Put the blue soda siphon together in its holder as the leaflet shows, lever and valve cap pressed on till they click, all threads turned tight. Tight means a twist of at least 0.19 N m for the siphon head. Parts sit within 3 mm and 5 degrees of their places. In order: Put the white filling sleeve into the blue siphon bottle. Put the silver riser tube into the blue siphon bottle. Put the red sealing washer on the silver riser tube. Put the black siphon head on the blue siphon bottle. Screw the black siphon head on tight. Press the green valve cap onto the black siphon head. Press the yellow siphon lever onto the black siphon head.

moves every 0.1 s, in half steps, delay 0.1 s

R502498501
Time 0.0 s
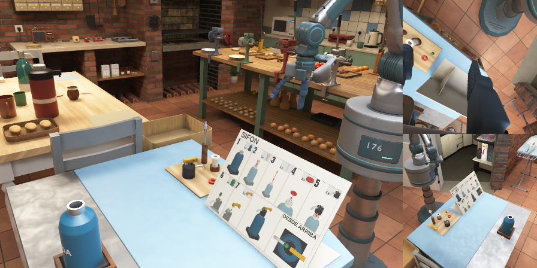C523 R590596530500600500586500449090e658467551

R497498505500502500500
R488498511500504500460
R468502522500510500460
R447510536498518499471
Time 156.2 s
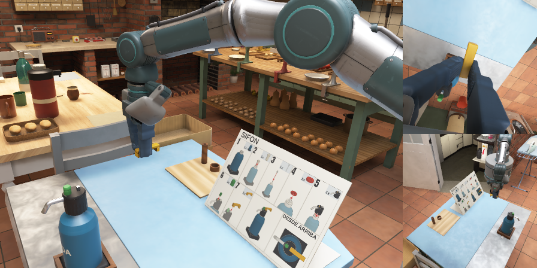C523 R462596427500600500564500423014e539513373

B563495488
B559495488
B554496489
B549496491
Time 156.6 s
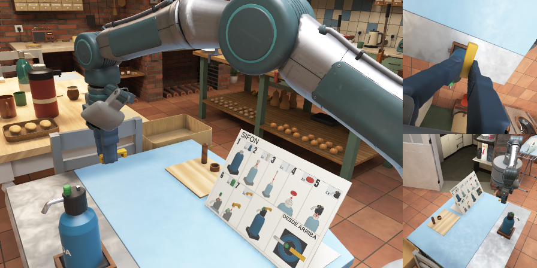C523 R446596419500600500562500421014e524513365

B544497492
B539497493
B532498494
B525498495
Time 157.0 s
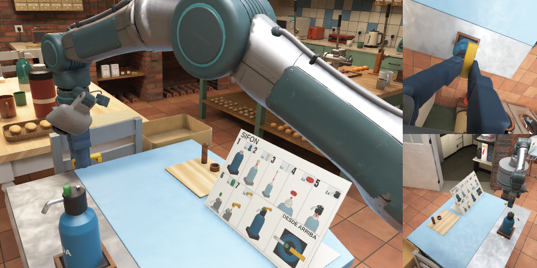C523 R433596413500600500560500420014e509513357

B518499496
B512499498
hold
hold
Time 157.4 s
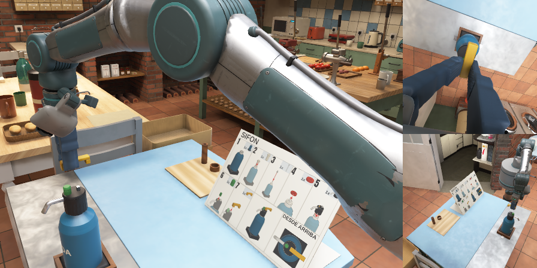C523 R427596411500600500559500419014e502513353

hold
hold
hold
R507500502
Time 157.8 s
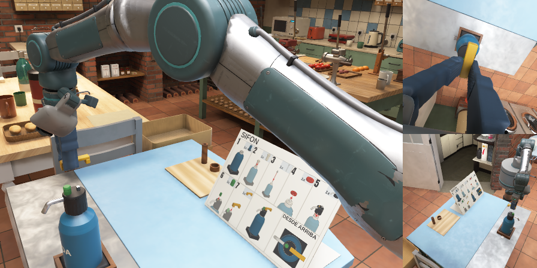C523 R428596411500600500559500419014e502513353

R515504509
R524510515
R527516516
R520516514
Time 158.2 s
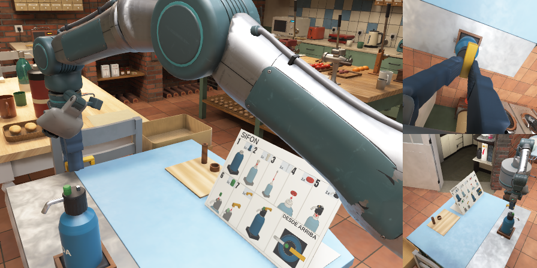C523 R431599414500600500559500420014e503512354

R512512505
R506506501
hold
hold
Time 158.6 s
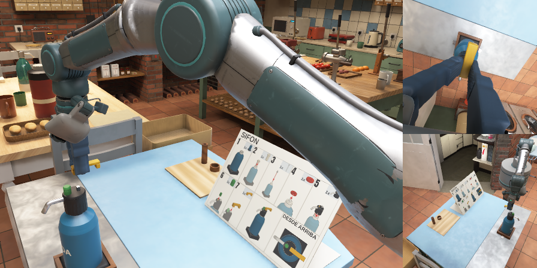C523 R432601415500600500559500419014e503513355

hold
R502508500
R502520500500502500500
R502532500
R501536498500502502500
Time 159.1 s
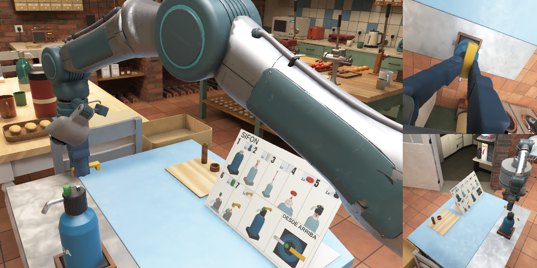C523 R432604415500600500559500419014e503514355

R503530497500502502500
R504520499
R504514499
R504512499
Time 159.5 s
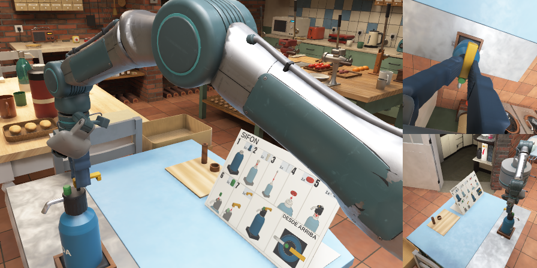C523 R432611415500600500558500418014e502516356

R502514500
R502512500
R502510500
R502514500
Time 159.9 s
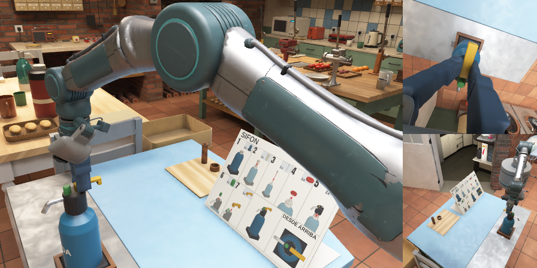C523 R432613415500600500558500418014e502517357

R502518500
R502520500
R502520500
hold
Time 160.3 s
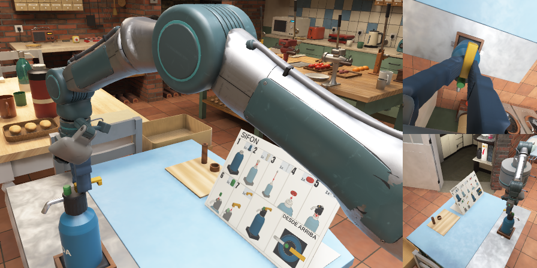C523 R432613415500600500558500418014e501518357

R502514500
R502506500
R502500500
R502494500
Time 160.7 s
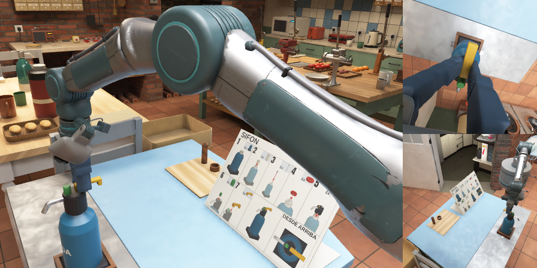C523 R432613415500600500558499419014e501518357

hold
R502492500
hold
hold
R502492500502500501510
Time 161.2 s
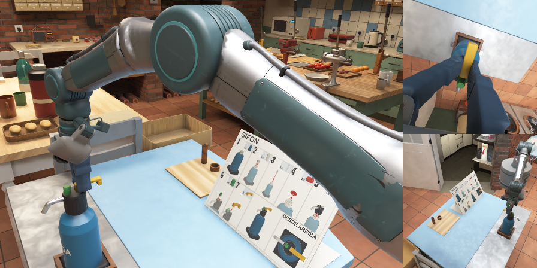C523 R432613415501600499558499419014e501518357

hold
hold
hold
hold
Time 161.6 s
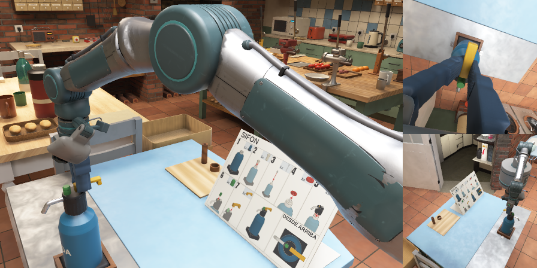C523 R432613415501600500558499419021e501518357

hold
R503494497
R505484497
R509466494
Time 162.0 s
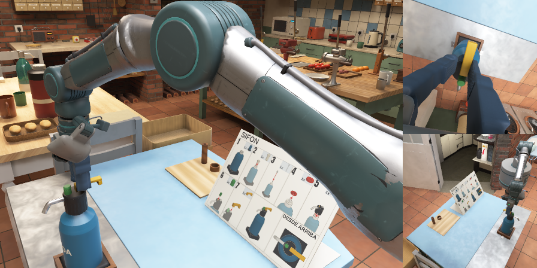C523 R432611415500600500558500419025e502516356

R512446491
R524430482500500500535
R543420467
R562420452
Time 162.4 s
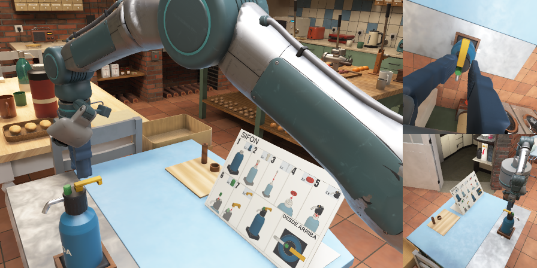C523 R435600412500600501558500419031e505509354

R572426443
R569444444
R558464453
R541488467
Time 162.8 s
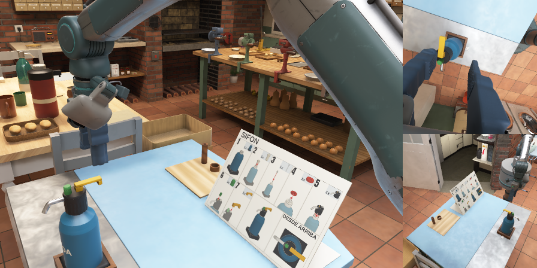C523 R449586401500600501558501419060e517489344

R524506482
R513512493
hold
R504500499
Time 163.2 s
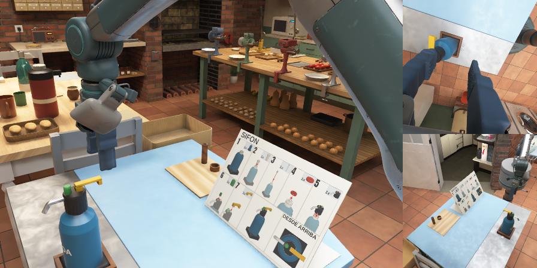C523 R453588397500600501558500419060e521485340

hold
hold
hold
hold
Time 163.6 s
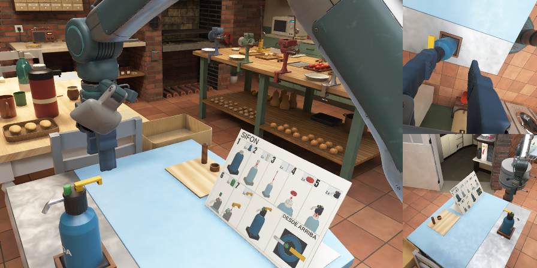C523 R453588397500600500558500419060e520485341

hold
hold
hold
hold
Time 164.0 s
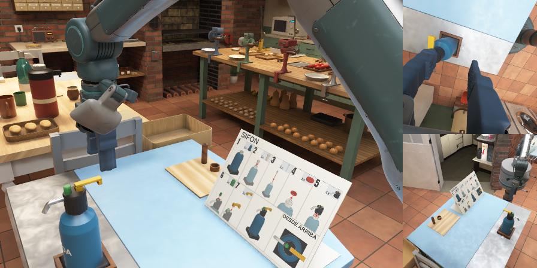C523 R453588397500600500558500419060e520485341

done
